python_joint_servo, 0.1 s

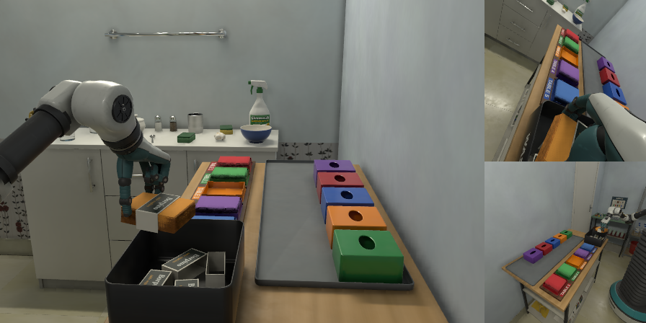R joints 7 50 123 62 -80 -6, 432 -311 182, 0 0 -100, 82 57 0, 73, tips 15 0 124, 24 88 125, 6 89 125, -10 43 56, -22 41 51. Torso joints 399. Base. Camera 127 -1078 486, 55 79 -28, 82 -57 -1
arm.servo_j([0.122, 0.866, 2.152, 1.084, -1.393, -0.113])
arm.gripper.move(0.073)
arm.move_thumb(0.015, 0.000, 0.124)
arm.move_index(0.024, 0.088, 0.125)
arm.move_middle(0.006, 0.089, 0.125)
arm.move_ring(-0.010, 0.043, 0.056)
arm.move_little(-0.022, 0.041, 0.051)
torso.move(0.399)
base.move(0.000, 0.000, 0.000)

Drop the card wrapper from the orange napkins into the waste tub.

arm.servo_j([0.180, 0.890, 2.039, 1.272, -1.409, -0.117])
arm.gripper.move(0.058)
arm.move_thumb(0.015, 0.013, 0.125)
arm.move_index(0.024, 0.082, 0.125)
arm.move_middle(0.006, 0.083, 0.125)
arm.move_ring(-0.010, 0.044, 0.056)
arm.move_little(-0.021, 0.041, 0.051)
